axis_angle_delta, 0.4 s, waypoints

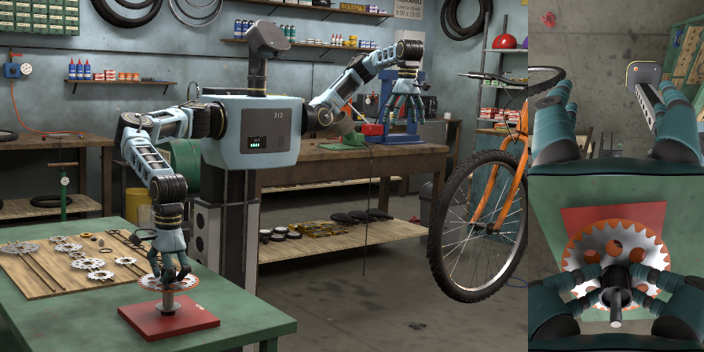R 481 -518 94, 0 2 -100, -100 7 0, 29, tips 19 -23 109, 19 23 109, -19 23 110, -19 -23 110. L 353 368 444, 0 0 -100, 0 -100 0, 112, tips 19 66 131, 19 -66 131, -19 -66 131, -19 66 131. Base. Camera 1720 -1132 595, -81 57 -17, 57 82 4

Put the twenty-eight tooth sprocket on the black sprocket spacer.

right position: 0.0 0.0 10.0; rotation: -0.79 0.61 -0.02 0.3; gripper: 3.0; thumb: 0.0 0.0 0.0; index: 0.0 0.0 0.0; middle: 0.0 0.0 0.0; ring: 0.0 0.0 0.0
left position: 0.0 0.0 0.0
base: 0.0 0.0 0.0
